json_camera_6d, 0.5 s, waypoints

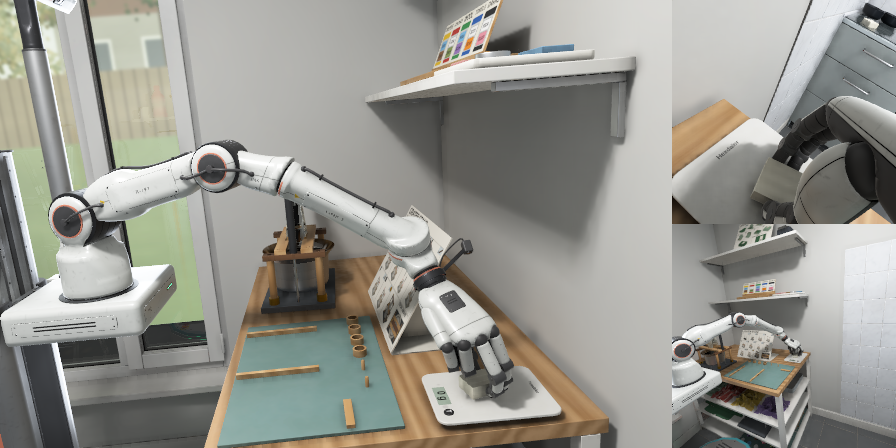R 281 286 950, 30 91 27, 30 18 -94, 43, tips 19 35 176, 33 99 178, 9 99 178, -15 61 79, -31 59 72. Base. Camera 554, -8 -97 -21
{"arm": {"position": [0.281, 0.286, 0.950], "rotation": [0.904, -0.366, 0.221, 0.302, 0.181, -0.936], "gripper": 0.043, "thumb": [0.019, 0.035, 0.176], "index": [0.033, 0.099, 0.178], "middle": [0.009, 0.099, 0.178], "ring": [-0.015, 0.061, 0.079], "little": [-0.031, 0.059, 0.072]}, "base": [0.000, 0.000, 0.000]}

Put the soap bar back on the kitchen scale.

{"arm": {"position": [0.282, 0.285, 0.950], "rotation": [0.903, -0.370, 0.219, 0.299, 0.175, -0.938], "gripper": 0.029, "thumb": [0.023, 0.070, 0.165], "index": [0.032, 0.081, 0.173], "middle": [0.009, 0.084, 0.172], "ring": [-0.015, 0.061, 0.079], "little": [-0.030, 0.059, 0.072]}, "base": [0.000, 0.000, 0.000]}
